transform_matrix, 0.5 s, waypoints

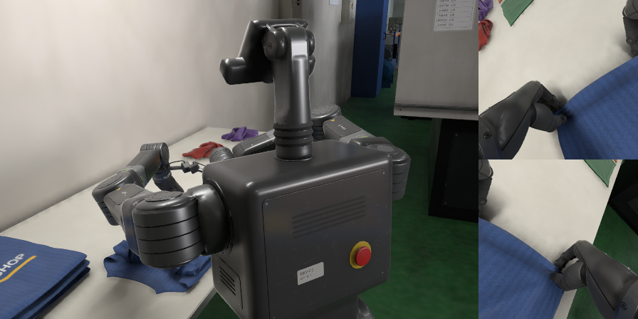R 473 -74 818, -21 27 -94, 58 -74 -34, 3, tips 16 35 125, 21 53 126, 9 53 126, -13 48 123, -27 49 109. L 628 47 818, -21 27 -94, -58 74 34, 5, tips 14 -31 125, 21 -51 126, 2 -51 126, -13 -48 122, -28 -49 109. Base. Camera -491 370 1405, 84 -43 -33, -47 -88 -3
right matrix: 0.790 0.577 -0.207 0.473 0.613 -0.741 0.273 -0.074 0.004 -0.342 -0.940 0.818; gripper: 0.003; thumb: 0.016 0.035 0.125; index: 0.021 0.053 0.126; middle: 0.009 0.053 0.126; ring: -0.013 0.048 0.123; little: -0.027 0.049 0.109
left matrix: -0.788 -0.578 -0.210 0.628 -0.615 0.742 0.266 0.047 0.002 0.339 -0.941 0.818; gripper: 0.005; thumb: 0.014 -0.031 0.125; index: 0.021 -0.051 0.126; middle: 0.002 -0.051 0.126; ring: -0.013 -0.048 0.122; little: -0.028 -0.049 0.109
base: 0.000 0.000 0.000

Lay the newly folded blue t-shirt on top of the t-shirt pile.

right matrix: 0.785 0.599 -0.157 0.465 0.620 -0.760 0.196 -0.065 -0.002 -0.251 -0.968 0.853; gripper: 0.000; thumb: 0.021 0.078 0.101; index: 0.019 0.030 0.114; middle: 0.005 0.039 0.119; ring: -0.013 0.047 0.122
left matrix: -0.785 -0.600 -0.155 0.622 -0.620 0.759 0.199 0.058 -0.002 0.252 -0.968 0.854; gripper: 0.000; thumb: 0.021 -0.079 0.100; index: 0.018 -0.026 0.113; middle: 0.005 -0.037 0.119
